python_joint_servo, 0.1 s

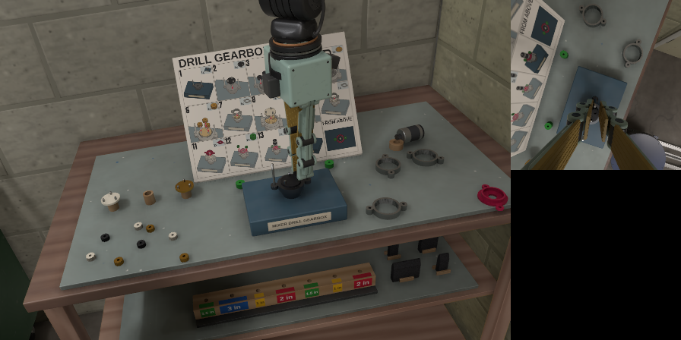R joints 43 45 107 0 28 35, 578 -514 123, 0 0 -100, -98 -19 0, 15. Torso joints 164. Camera -162 -364 637, 82 -6 -56, -15 -98 -11
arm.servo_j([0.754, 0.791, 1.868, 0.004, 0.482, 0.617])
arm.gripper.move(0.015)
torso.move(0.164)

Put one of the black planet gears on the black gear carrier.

arm.servo_j([0.756, 0.795, 1.865, 0.005, 0.482, 0.615])
arm.gripper.move(0.008)
